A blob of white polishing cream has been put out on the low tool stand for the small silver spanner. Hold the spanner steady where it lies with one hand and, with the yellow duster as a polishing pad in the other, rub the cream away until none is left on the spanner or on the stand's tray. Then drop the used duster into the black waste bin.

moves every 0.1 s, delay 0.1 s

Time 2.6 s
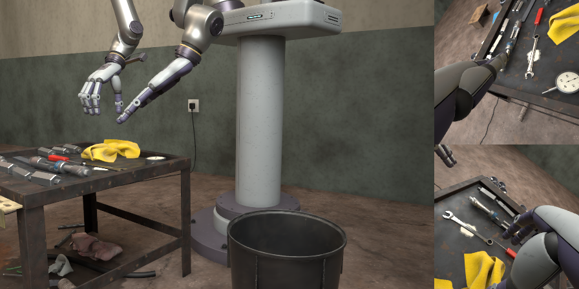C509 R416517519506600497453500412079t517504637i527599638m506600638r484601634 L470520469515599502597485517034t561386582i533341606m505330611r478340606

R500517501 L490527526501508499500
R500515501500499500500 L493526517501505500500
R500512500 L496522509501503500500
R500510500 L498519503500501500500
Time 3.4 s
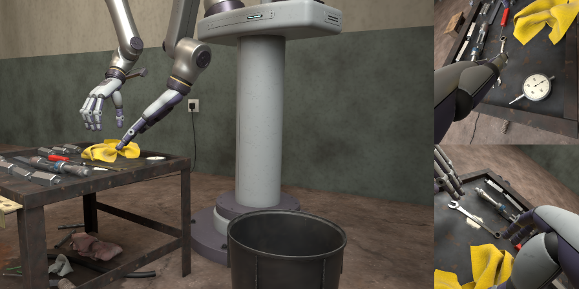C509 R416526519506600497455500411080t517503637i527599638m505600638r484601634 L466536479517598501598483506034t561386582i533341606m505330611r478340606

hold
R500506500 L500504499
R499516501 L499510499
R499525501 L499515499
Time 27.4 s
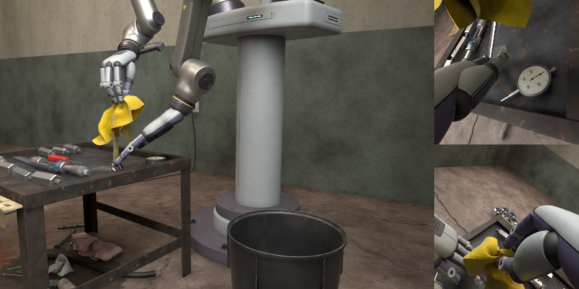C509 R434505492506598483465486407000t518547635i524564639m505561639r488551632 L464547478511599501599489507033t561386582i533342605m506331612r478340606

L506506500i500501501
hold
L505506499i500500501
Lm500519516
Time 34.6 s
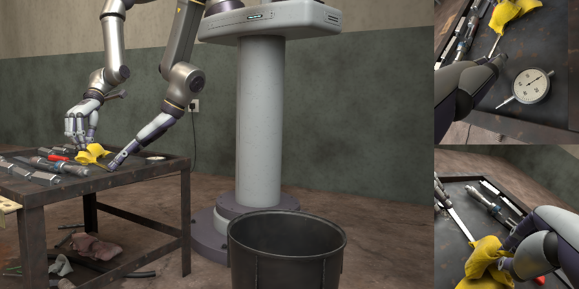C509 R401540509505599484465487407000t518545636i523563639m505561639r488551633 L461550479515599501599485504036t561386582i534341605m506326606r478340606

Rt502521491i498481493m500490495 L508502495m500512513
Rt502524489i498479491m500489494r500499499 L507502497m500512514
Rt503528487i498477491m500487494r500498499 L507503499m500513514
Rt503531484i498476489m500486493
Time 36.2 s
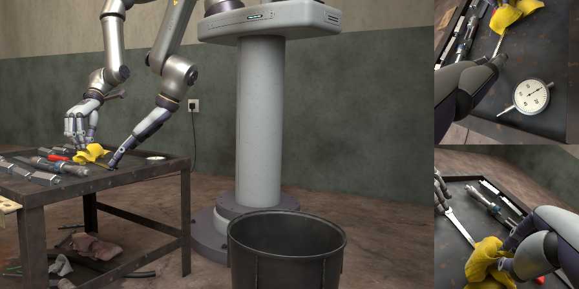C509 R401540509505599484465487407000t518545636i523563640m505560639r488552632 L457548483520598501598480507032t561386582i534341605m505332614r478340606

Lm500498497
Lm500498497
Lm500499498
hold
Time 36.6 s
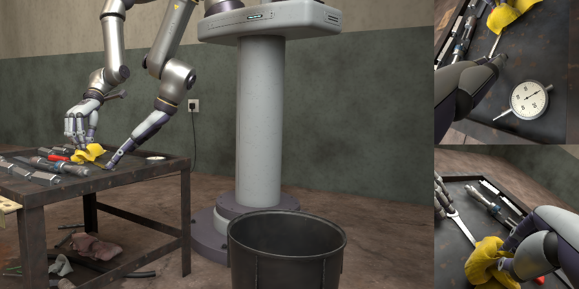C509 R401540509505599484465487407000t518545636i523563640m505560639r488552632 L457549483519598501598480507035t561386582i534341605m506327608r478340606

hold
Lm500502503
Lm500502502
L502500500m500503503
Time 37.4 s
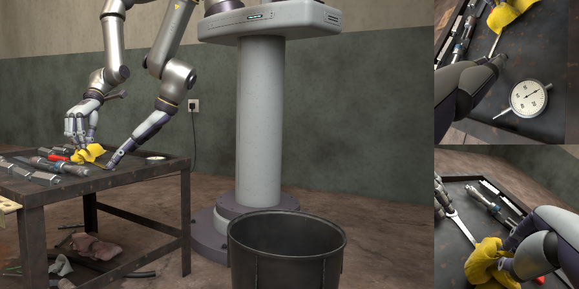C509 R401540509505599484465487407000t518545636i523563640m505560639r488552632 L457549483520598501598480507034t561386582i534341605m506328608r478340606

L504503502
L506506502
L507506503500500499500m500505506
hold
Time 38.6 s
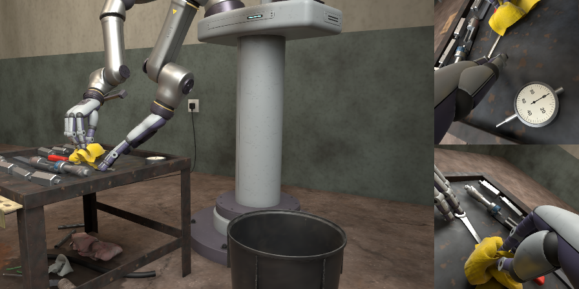C509 R401540509505599484465487407000t518545636i523563640m506560639r488552632 L453551481516599500599484506036t561386582i534341605m506326605r478340606

Lm500513515
Lm500513516
L526501510m500515517
Lm500514516
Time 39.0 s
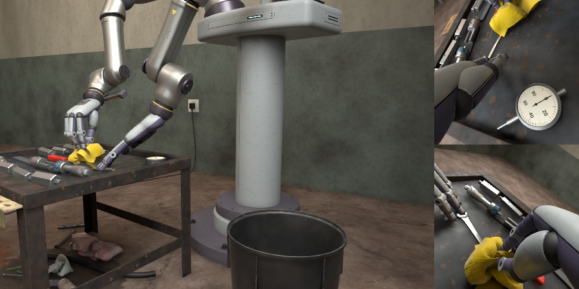C509 R401540509505599484465487407000t518545636i523563640m506560639r488552632 L453551481515599500599485506035t561386582i534341605m505326606r478340606

L526499510
R498501500 L525490509m500515517
R497503501 L522481508
R497504502 L516477505500501496500m500513513
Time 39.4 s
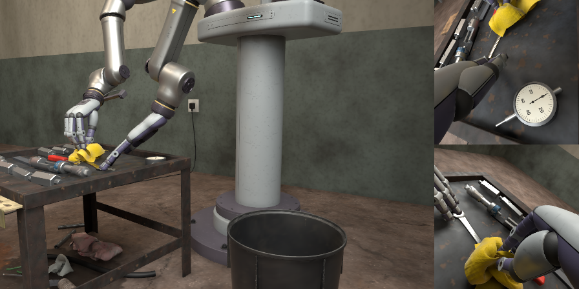C509 R400541509505599484465487407000t518545636i523563640m506560639r488552632 L456548483517599500598483506032t561386582i534341605m505333615r478340606

R496504501 L508480501497503498500m500511508
R496504501 L499490497493506502500m500496496
R496504502 L493500495490509504500m500490490
R496504502 L490504496489510505500m500489490
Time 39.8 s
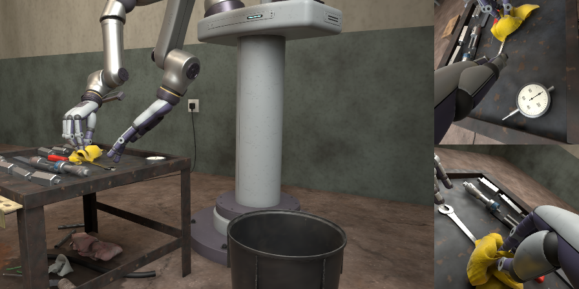C509 R399542510505599484465487407000t518545636i523562639m506560639r488552632 L457542482515599492599485501028t561386582i534341605m505341622r478340606

R497503501 L489504496489510506500m500492492
R499502500 L491504497491509505500
L492505497493507504500m500498497
L494507497495505503500m500499498
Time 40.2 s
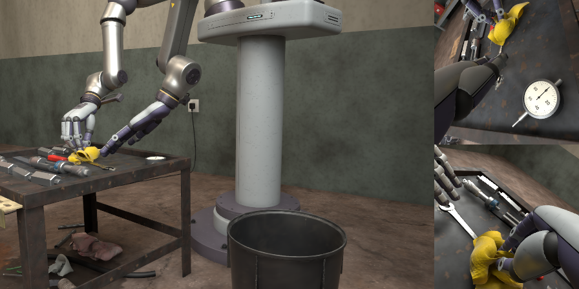C509 R398543510505599484465487407000t518545636i523562640m505560639r488552632 L453544480506597476599491489033t561386582i534341605m506330611r478340606

L497509499496503502500m500499498
hold
hold
L500500500
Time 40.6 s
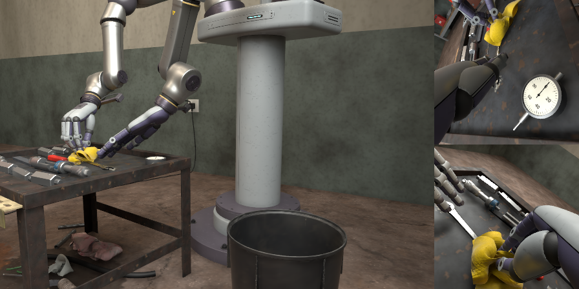C509 R398543510505599484465487407000t518545636i523562640m505560639r488552632 L451547479503596472599493486034t561386582i534341605m506329610r478340606

hold
hold
hold
L499501500
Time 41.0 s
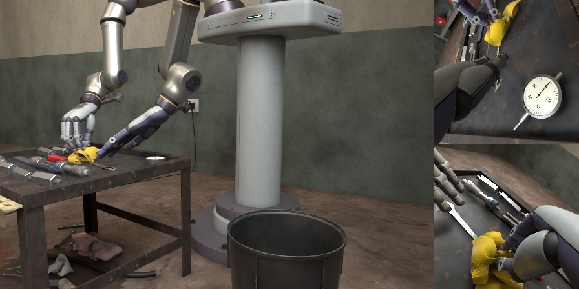C509 R398543510505599484465487407000t518545636i523562640m505560639r488552632 L451547479503596472599493486034t561386582i534341605m505329610r478340606

L498501500
hold
hold
hold
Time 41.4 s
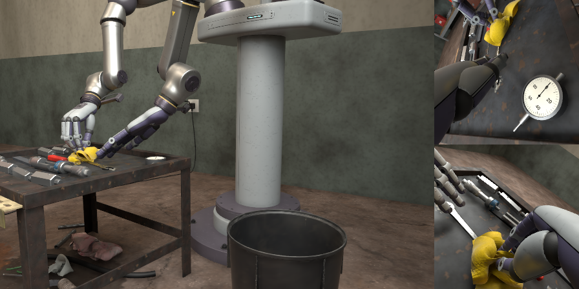C509 R398543510505599484465487407000t518545636i523562640m506560639r488552632 L451547479503596472599493486034t561386582i534341605m505329610r478340606

L495502499500501499500
L491505500
L491508501500501499500
L495509501
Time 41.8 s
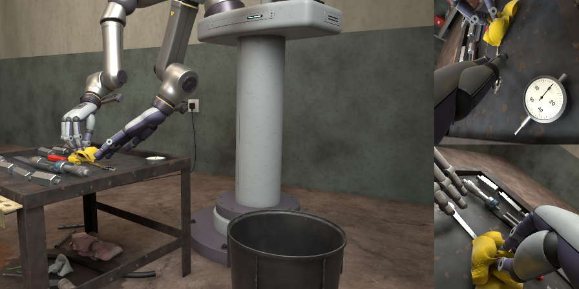C509 R398543510505599484465487407000t518545636i523562640m505560639r488552632 L448548479503596472599492485034t561386582i534341605m505329610r478340606

L497505500
hold
L500500500
hold
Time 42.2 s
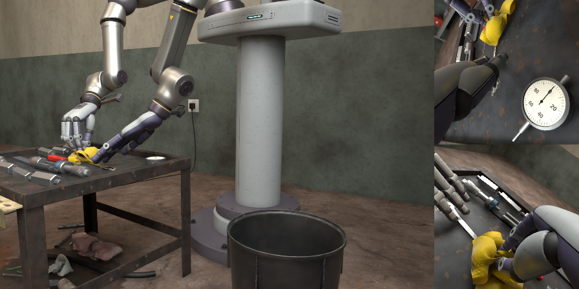C509 R398543510505599484465487407000t518545636i523562640m506560639r488552632 L447550479504596472598492485034t561386582i534341605m505329610r478340606

L500501500
L501506500
L501510500
L501510500
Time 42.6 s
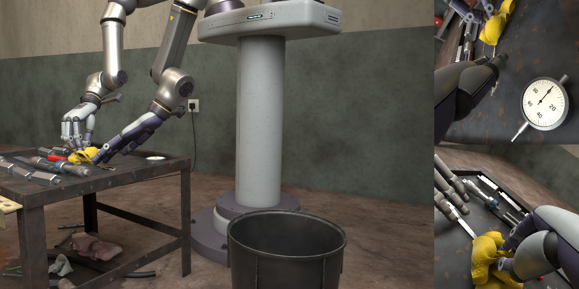C509 R398543510505599484465487407000t518545636i523562640m506560639r488552632 L448552479504596472598492485034t561386582i534341605m506329610r478340606

L501509500
L502507500i500501502
L502504500i500501502
L504502498i500503504
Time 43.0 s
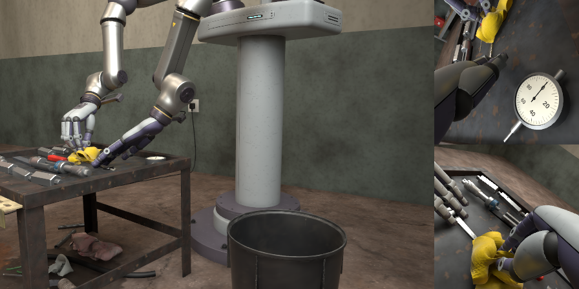C509 R398543510505599484465487407000t518545636i523562640m506560639r488552632 L447554479501596472599494485036t561386582i534339602m506328609r478340606

L506502494i500502502
L508502490
L507501488i499504505m500501501
L507501486m500502502
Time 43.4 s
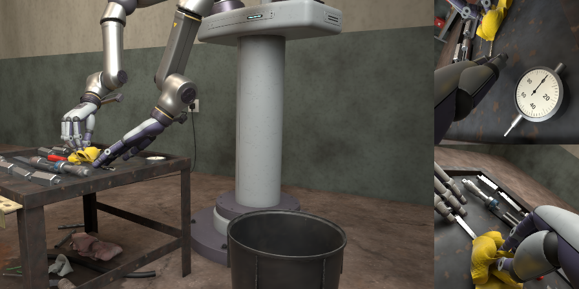C509 R398543510505599484465487407000t518545636i523562640m505560639r488552632 L449554476502596472599494484037t561386582i534338601m505327607r478340606

L507501485
L507502486i499505506
L508502487i499505507m500505505
L510501487m500505505
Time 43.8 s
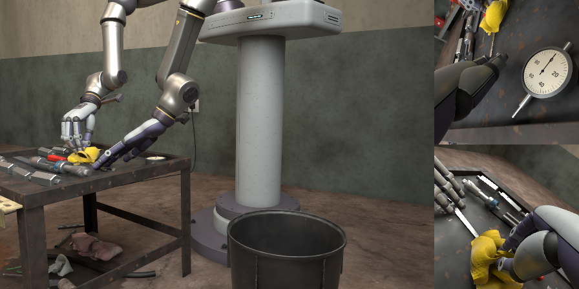C509 R398543510505599484465487407000t518545636i523562640m506560639r488552632 L451554471502596472598493484036t561386582i534338601m505327607r478340606

L511501488i499507508m500504504
Rt501518493i499484494m500491496 L512501488i499508509m500502502
Rt502521492i499482493 L512501489
R499500501t502525490i498480492m500489495r500499500 L511502490i499507508
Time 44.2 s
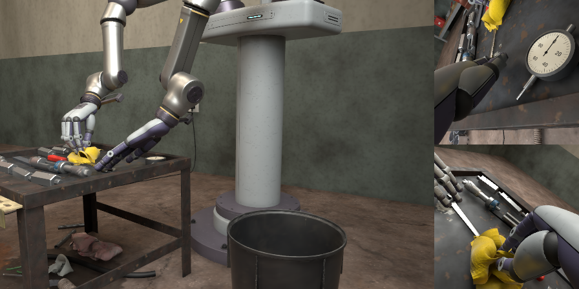C509 R398543510505599484465487407000t517545636i523562639m505561639r488552632 L454554466502596472598494483035t561386582i534340604m505328607r478340606

R498500501500500500500t503528488i498478491m500488494 L509502491m500504505
Rt503531485i498476490m500486493r500498499 L507501493m500505507
Rt504534482i498473488m500485492r500497499 L506502496m500505507
Li499506507
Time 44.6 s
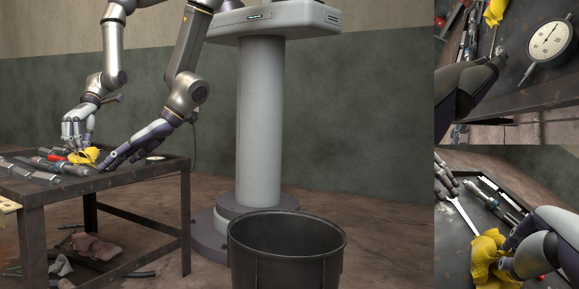C509 R398543510506598484466487407000t517546636i523563640m505561640r488552633 L457553463501596472598494483034t561386582i533342606m505328607r478340606

Li499505506m500505507
Rr500497499 Lm500507509
Lm500508510
R500500500 L503501499m500510511
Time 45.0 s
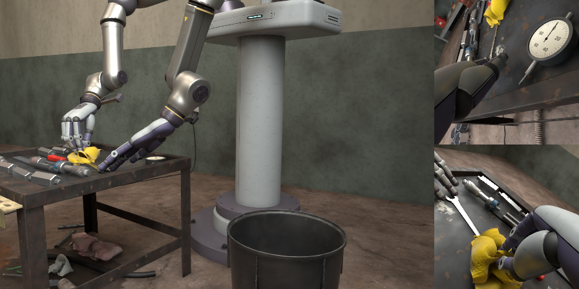C509 R398543510506598484466487407000t517546636i523563640m505561640r488550633 L457553463501596472598494484034t561386582i533343607m506328608r478340606

R502499497 L503494499i499504504
R504497494 L502485501m500509510
R503498495t503531485i498475489 L498481507i500499499
Rt502524489i498479491m500488494r500499500 L492481515501498499500i501495495m500496496
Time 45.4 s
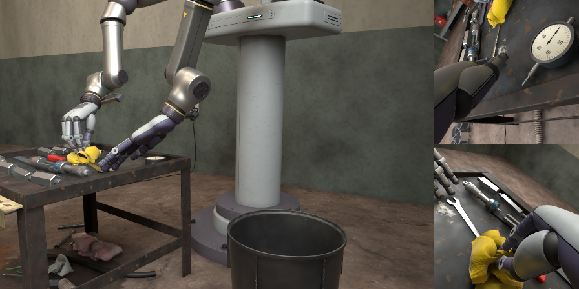C509 R399543508505598484466486407000t517546636i523563640m505560639r488550632 L457549464502596472599493485027t561386582i533347611m505337619r478340606

Rt501517494i499483494m500491496r500501500 L486489526506495500500i501495495m500493492
Rt501516494i499484494 L481497533510493501500m500494493
L481502536512492501500i500499498m500497496
L482504532512492502500
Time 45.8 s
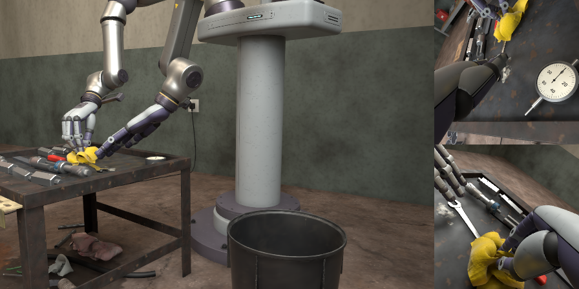C509 R399543508505599484465487407000t517545637i523563640m505560640r488551632 L451545476504598482600495492033t561386582i533341606m505331612r478340606

L484505528511493502500
L487506523509495502500
L492508516505497501500
L496510508503498501500
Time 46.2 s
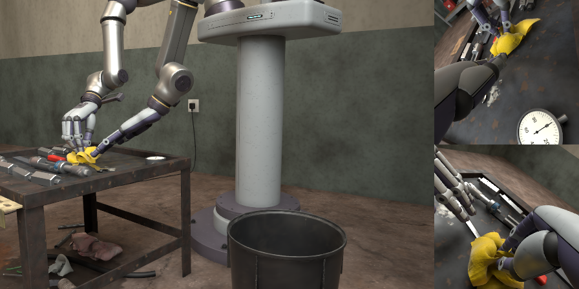C509 R399543508506599484465487407000t517545637i523563640m505560640r488551632 L444548488502600497600498500034t561386582i534341605m506330611r478340606

L498507503
L500503501
hold
hold
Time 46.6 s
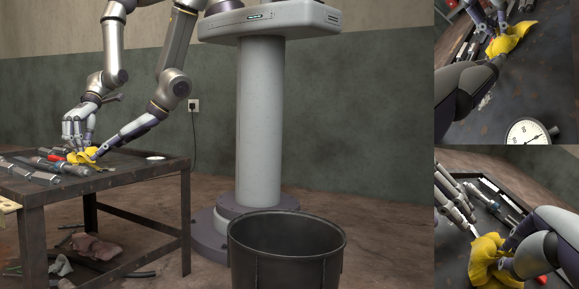C509 R399543508506599484465487407000t517545637i523563640m506560640r488551632 L444550490502600499600498502034t561386582i534341605m505330611r478340606

L497503501
L495506503
L496507504
L498506502
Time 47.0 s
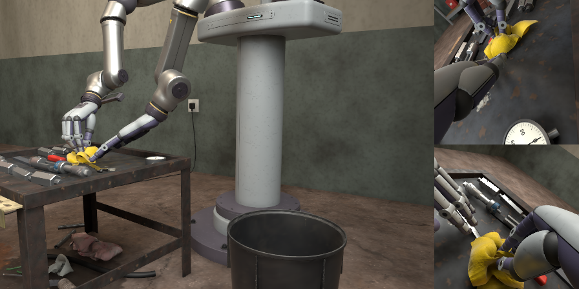C509 R399543508506599484465487407000t517545637i523563640m506560640r488551632 L442552490502600499600499502034t561386582i534341605m506330611r478340606

hold
hold
hold
L501502500
